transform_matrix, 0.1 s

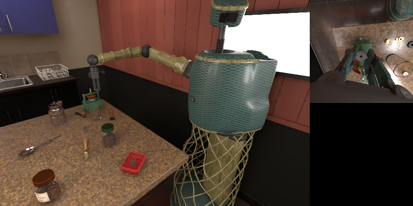R 773 -578 174, 0 1 -100, -3 100 1, 27. Base. Camera 730 838 637, -29 -86 -41, -95 32 0
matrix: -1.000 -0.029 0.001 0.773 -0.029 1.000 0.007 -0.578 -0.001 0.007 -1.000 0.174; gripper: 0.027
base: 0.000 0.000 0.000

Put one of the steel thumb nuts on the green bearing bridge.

matrix: -0.997 0.071 0.004 0.773 0.071 0.997 0.003 -0.577 -0.004 0.004 -1.000 0.169; gripper: 0.000
